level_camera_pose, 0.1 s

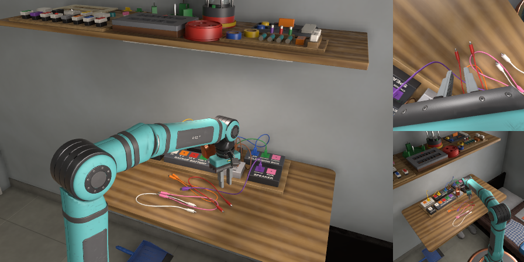R 114 781 1024, 5 100 -8, -85 0 -53, 26. Base. Camera 864, 0 48 88, 100 -1 0
R528695506505600492415500447026 B500500500

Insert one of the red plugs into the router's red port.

R529703505506599491416500446026
